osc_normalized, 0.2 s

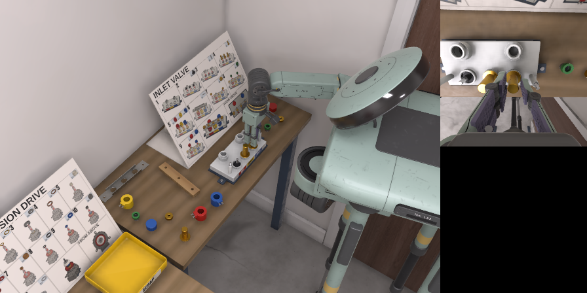R 481 -237 839, 0 0 -100, -25 -97 0, 25. Base. Camera 175 967 2178, 22 -63 -75, -94 -35 2

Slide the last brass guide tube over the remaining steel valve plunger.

[0.001, 0.004, 0.087, 0.000, 0.000, 0.000, 0.58, 0.000, 0.000, 0.000]
